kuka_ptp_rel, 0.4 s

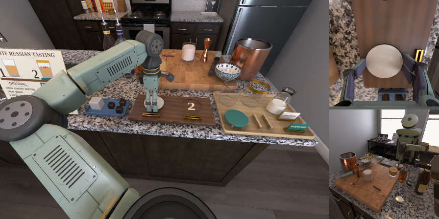R joints -67 103 75 106 73 100 48, 679 95 32, 0 0 -100, -100 0 0, 88. Torso joints 608. Base. Head 5 45. Camera 237 7 427, 71 6 -71, 9 -100 0

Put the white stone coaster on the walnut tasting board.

PTP_REL {A1 0.03, A2 0.01, A3 0.06, A4 -0.06, A5 0.01, A6 0.06, A7 0.06}
GRIP(103.7)
